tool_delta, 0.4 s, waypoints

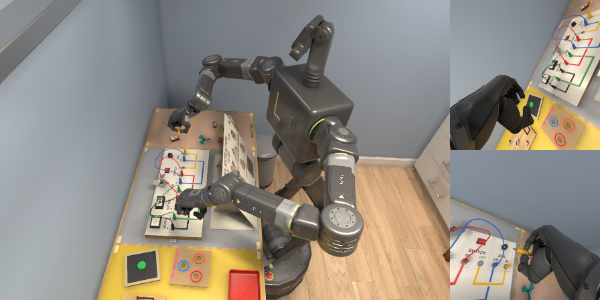R -171 930 1040, 2 100 2, -94 1 34, 2, tips 18 34 106, 19 57 108, 6 45 65, -10 42 57, -22 41 52. L -84 868 571, -15 98 -14, 86 6 -50, 9, tips 18 -30 106, 18 -64 108, 6 -44 74, -10 -40 66, -21 -39 59. Base. Camera 1118, 2 70 71, 100 -4 0

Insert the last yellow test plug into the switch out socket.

R537477588488460469498t501502499i500497498m500500500r500500500l500500500 L500500500500500500501t500500500i500500500m500500501r500500500l500500500 B500500500
